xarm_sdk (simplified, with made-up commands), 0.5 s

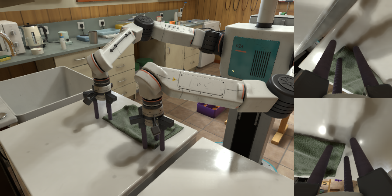R 698 -379 17, 0 -5 -100, 87 -50 3, 55. L 692 -91 18, 0 5 -100, 87 -50 -3, 54. Camera 1100 282 488, -63 -63 -46, -70 72 -2
right.set_servo_cartesian([698.2, -379.4, 17.2, 178.6, 2.6, 60.1])
right.set_gripper_position(400)
left.set_servo_cartesian([691.9, -91.0, 17.8, -178.4, -2.5, 60.1])
left.set_gripper_position(394)

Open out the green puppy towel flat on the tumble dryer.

right.set_servo_cartesian([689.5, -374.7, 15.1, 178.6, 2.4, 60.2])
right.set_gripper_position(219)
left.set_servo_cartesian([683.2, -96.0, 16.3, -178.6, -2.6, 60.1])
left.set_gripper_position(241)
